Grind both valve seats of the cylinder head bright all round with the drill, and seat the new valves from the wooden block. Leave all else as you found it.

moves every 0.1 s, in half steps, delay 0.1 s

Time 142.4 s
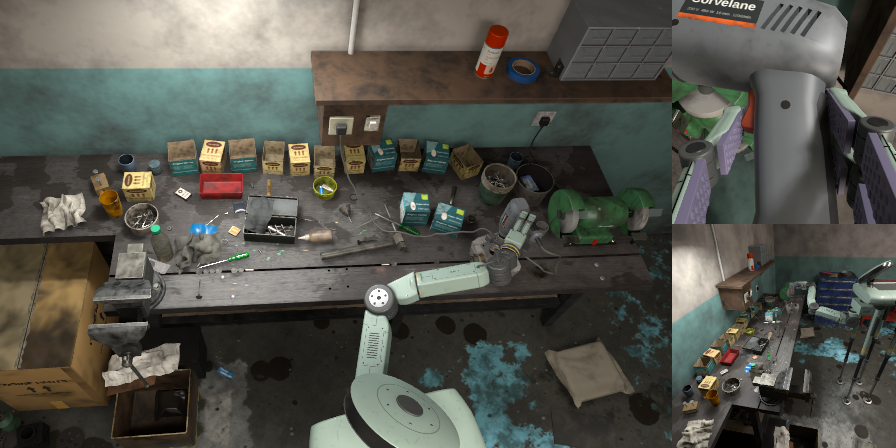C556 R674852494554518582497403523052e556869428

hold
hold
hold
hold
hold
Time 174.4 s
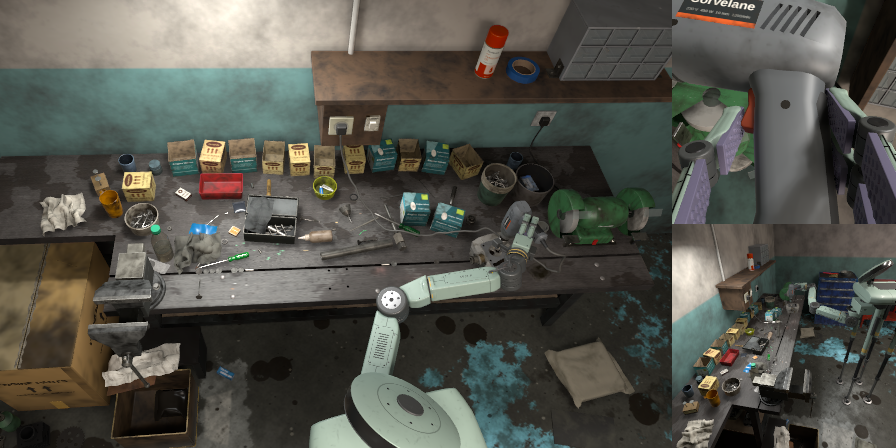C556 R680859496547518586496403523052e565871427

R492502499
R492498497
hold
R495490495
hold
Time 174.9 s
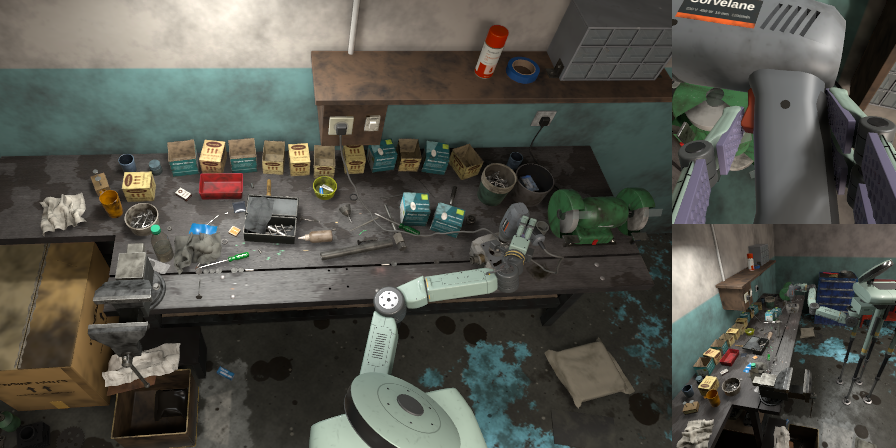C556 R678860496547518586495403523053e563872427

hold
hold
hold
hold
hold
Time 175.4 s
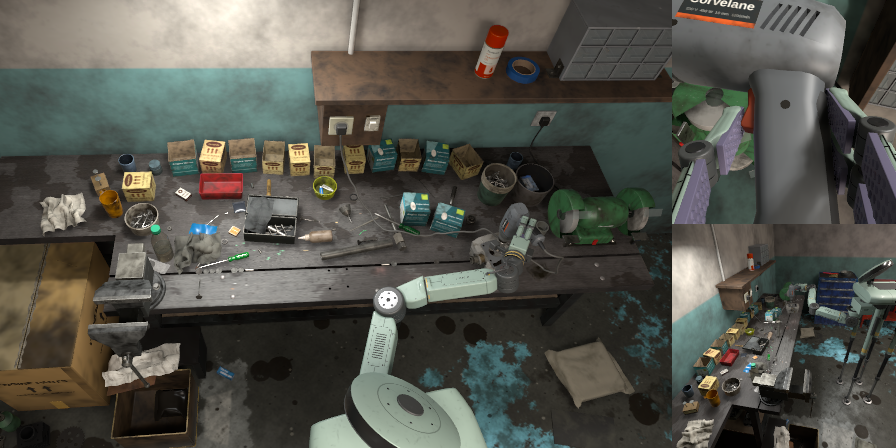C556 R678860496547518586495403523053e563872427

hold
hold
hold
hold
hold
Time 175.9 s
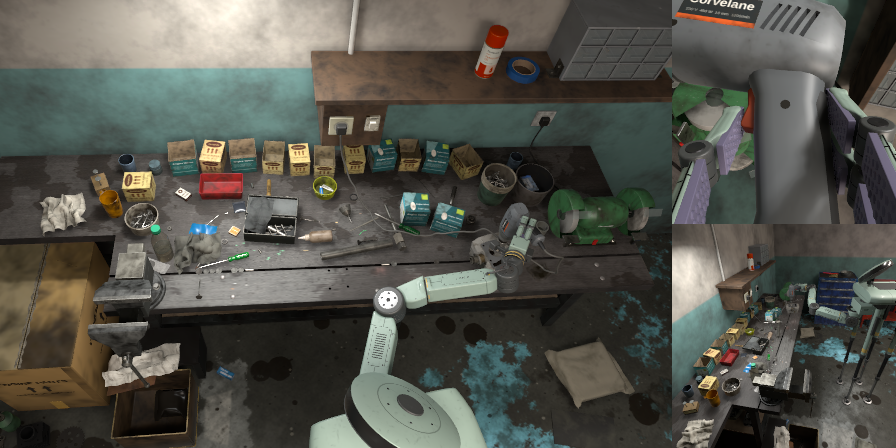C556 R678860496547518586495403523053e563872427

hold
hold
hold
hold
hold
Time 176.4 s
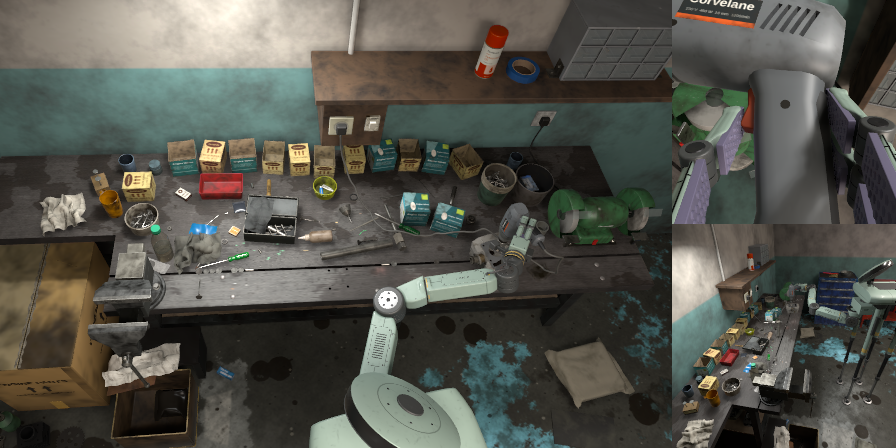C556 R678860496547518586495403523053e563872427

hold
hold
hold
hold
hold
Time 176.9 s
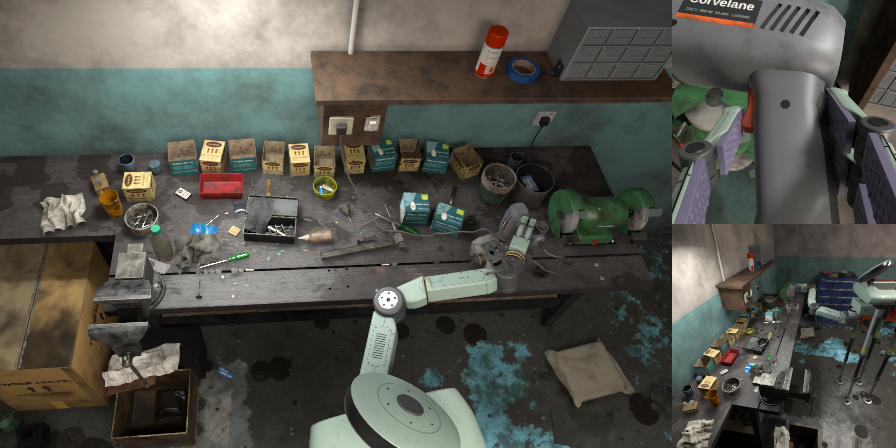C556 R678860496547518586495403523053e563872427

hold
hold
hold
hold
hold
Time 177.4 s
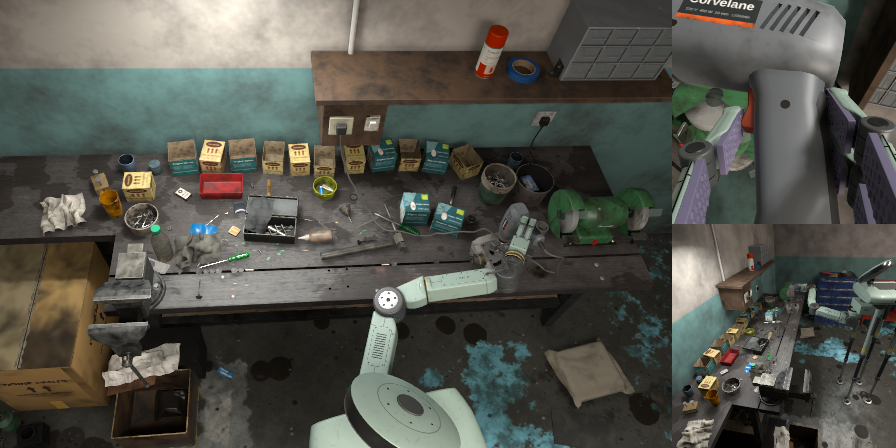C556 R678860496547518586495403523053e563872427

hold
hold
hold
hold
hold
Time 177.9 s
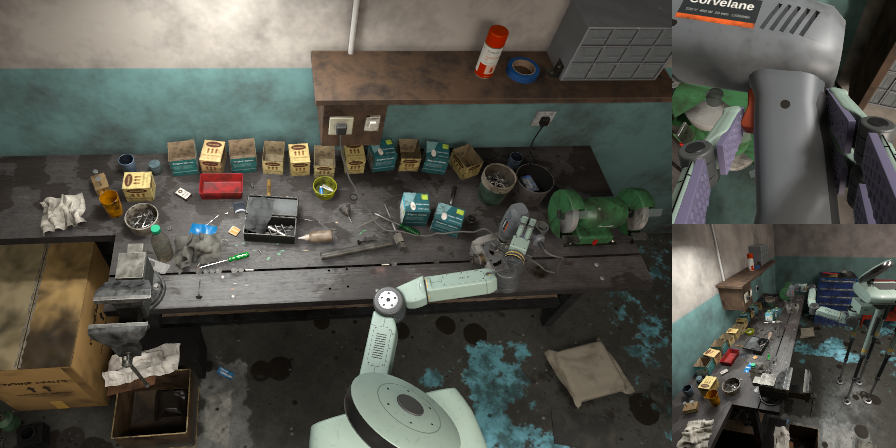C556 R678860496547518586495403523053e563872427

hold
hold
hold
hold
hold
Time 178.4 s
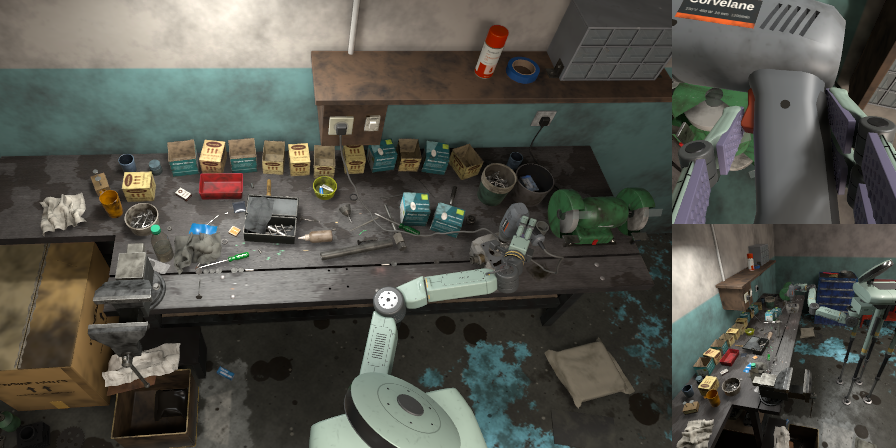C556 R678860496547518586495403523053e563872427

hold
hold
hold
hold
hold
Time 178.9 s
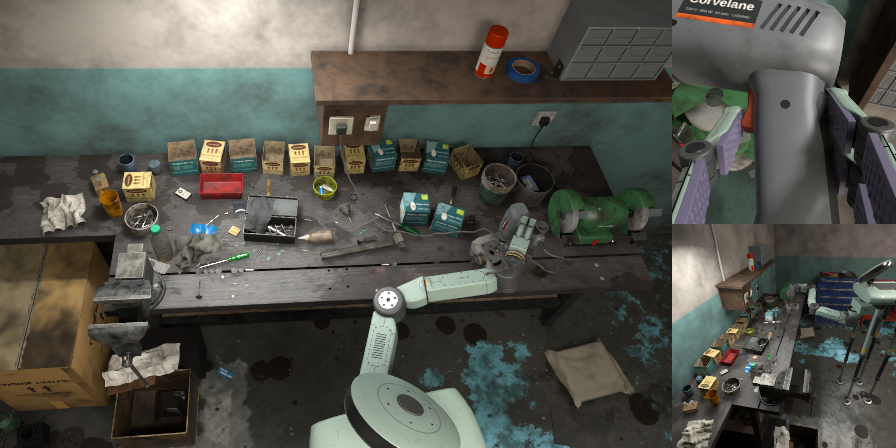C556 R678860496547518586495403523053e563872427

hold
hold
hold
hold
hold
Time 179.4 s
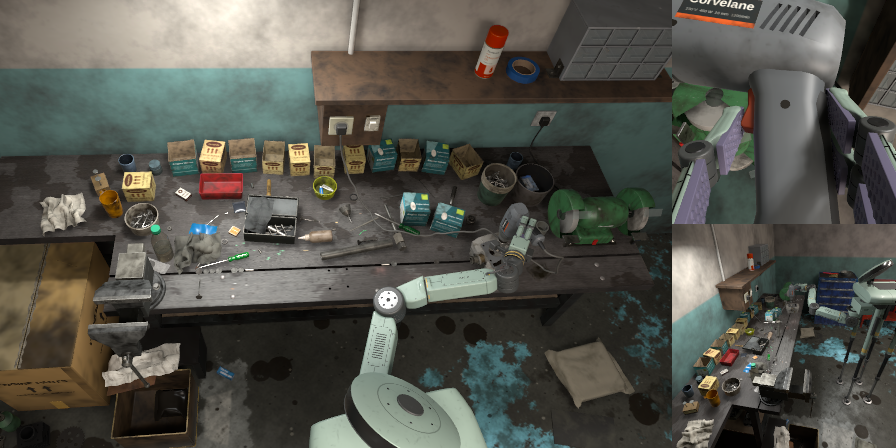C556 R678860496547518586495403523053e563872427

hold
R495486495
R493482495
R491480493
R493486493
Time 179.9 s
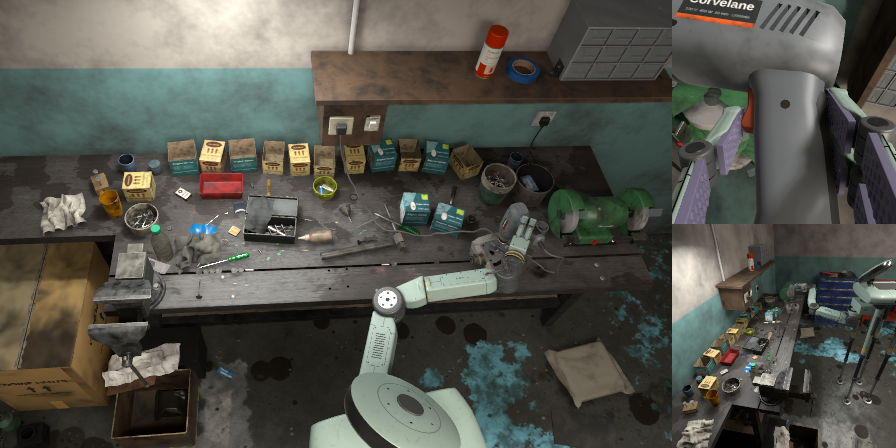C556 R678859495547517586494403522053e562872427

R495490491
R497494492
R497494492
R499494492
R499494492
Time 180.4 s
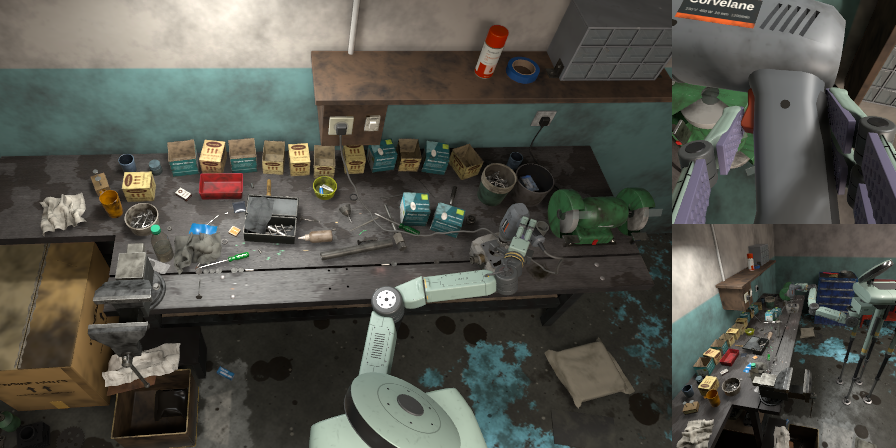C556 R677859494547516587494402521053e562872428

R501494490
R501494490
R503494490
R503494492
R505494493
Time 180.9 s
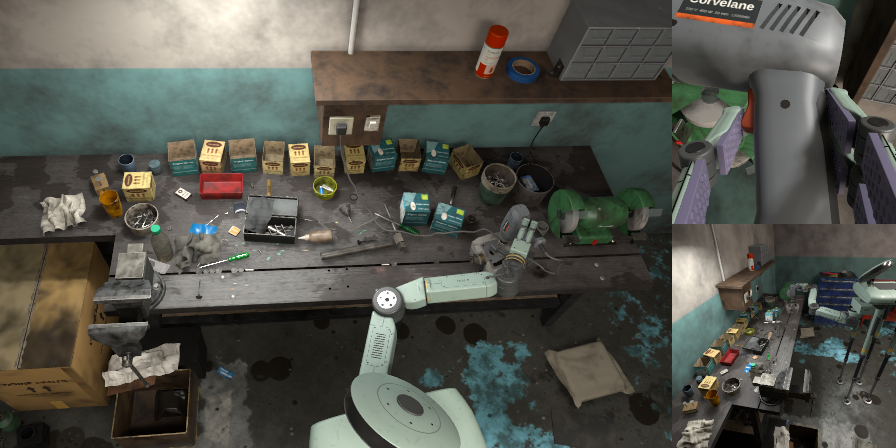C556 R678859492547515587495402520053e563872427

R505494493
R507494493
R507494495
R507492495
R507492495
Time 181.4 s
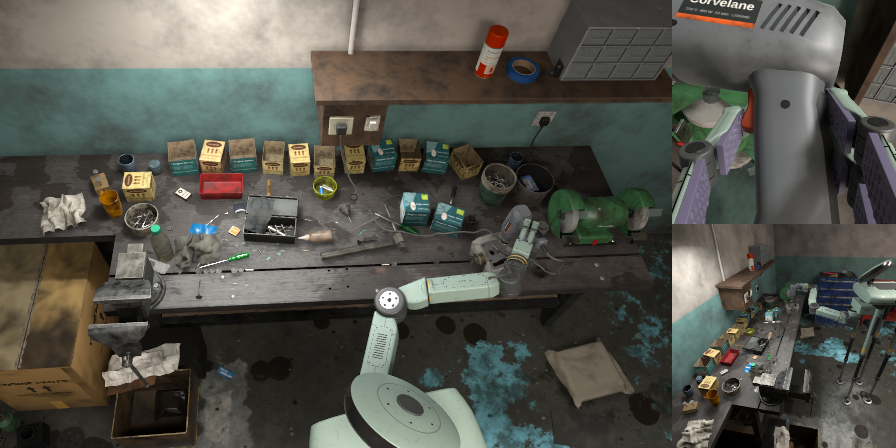C556 R680859493546516587496402520053e564872427

R507490493
R507492495
R507492497
R508492499
R508490499
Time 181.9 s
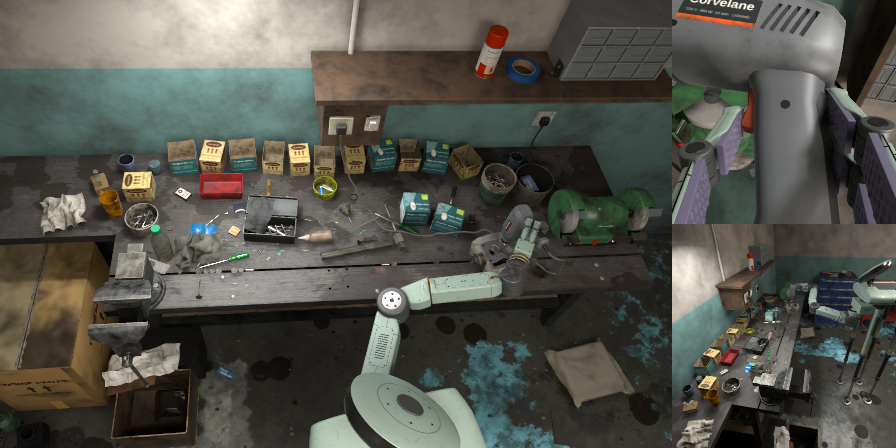C556 R681859493546516587497402520053e566872427

R506490499
R506490499
R504490501
R504490501
R502490502
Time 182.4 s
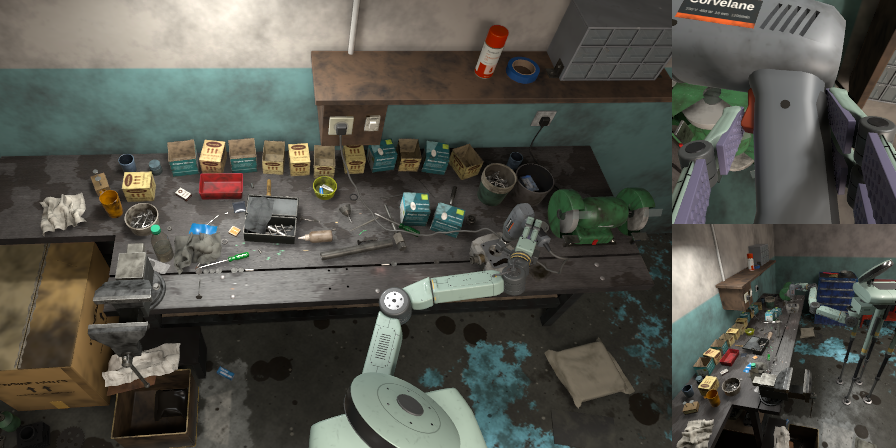C556 R682859494546518587498402521053e568871426

R502490502
R499490504
R499492504
R497492504
R497492504
